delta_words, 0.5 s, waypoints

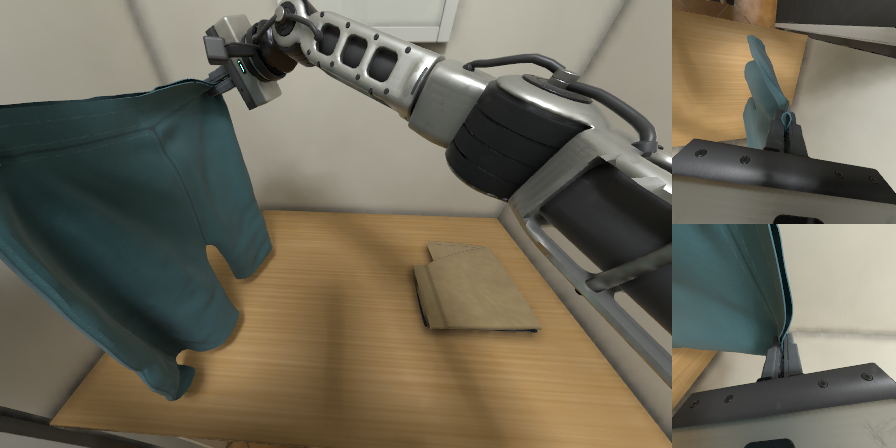R -224 72 473, -86 35 38, -36 -93 5, 3. L -273 66 156, -31 93 18, -93 -33 12, 4. Base. Head 3 40. Camera 565, 0 64 76, 100 0 0

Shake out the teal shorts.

R left 29 down 5 away 3 tipaway 1 ccw 2 tipleft 3 close 3 L left 5 down 2 away 1 ccw 4 tipleft 1 open 2 E500500
